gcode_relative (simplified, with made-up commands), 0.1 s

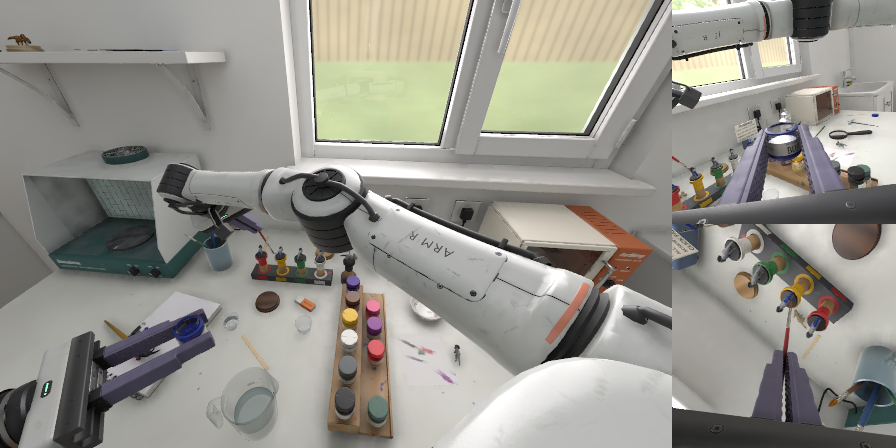R 724 -189 197, 39 -51 -77, 30 86 -41, 5. L 430 -12 252, 0 -100 0, -100 0 0, 36. Base. Head -35 34. Camera 143 -51 582, 68 -47 -56, -57 -82 0

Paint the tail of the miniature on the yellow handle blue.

T1 G91 G1 X0.0 Y0.0 Z0.0 A0.0 B0.0 C0.0 S0.0
T2 G91 G1 X0.0 Y0.0 Z0.0 A0.0 B0.0 C0.0 S0.2
